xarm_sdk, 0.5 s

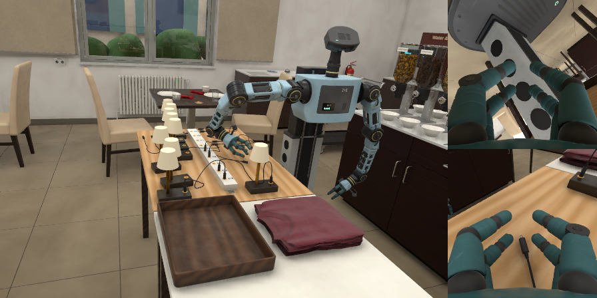R 18 -422 864, 71 60 -36, 64 -77 0, 25, tips 18 -21 131, 19 21 131, -19 21 131, -19 -21 131. L -27 223 508, -10 -77 -63, 66 -53 53, 17, tips 19 17 131, 19 -17 131, -19 -16 131, -19 17 131. Base. Camera 1447 -1061 1465, -88 32 -36, 31 95 7
right.set_servo_cartesian([18.1, -422.5, 864.3, 179.7, -68.7, 40.2])
right.set_gripper_position(192)
right.move_thumb(18.4, -20.8, 131.1)
right.move_index(18.6, 20.6, 131.2)
right.move_middle(-18.6, 20.8, 130.9)
right.move_ring(-18.6, -21.0, 130.8)
left.set_servo_cartesian([-26.7, 223.1, 507.8, 140.0, 34.1, 26.4])
left.set_gripper_position(131)
left.move_thumb(18.6, 16.8, 131.2)
left.move_index(18.6, -16.6, 131.1)
left.move_middle(-18.6, -16.4, 131.0)
left.move_ring(-18.6, 16.7, 131.1)
base.move(0.0, 0.0, 0.0)

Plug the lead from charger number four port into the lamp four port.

right.set_servo_cartesian([18.3, -423.7, 828.7, 179.9, -69.0, 40.0])
right.set_gripper_position(196)
right.move_thumb(18.4, -21.0, 131.1)
right.move_index(18.6, 20.9, 131.3)
right.move_middle(-18.6, 21.2, 131.0)
right.move_ring(-18.6, -21.3, 130.9)
left.set_servo_cartesian([-26.6, 223.1, 507.7, 140.1, 34.1, 26.4])
left.set_gripper_position(134)
left.move_thumb(18.6, 16.4, 130.7)
left.move_index(18.6, -17.2, 130.6)
left.move_middle(-18.6, -16.8, 131.1)
left.move_ring(-18.6, 16.5, 131.1)
base.move(-0.1, -0.1, 0.0)
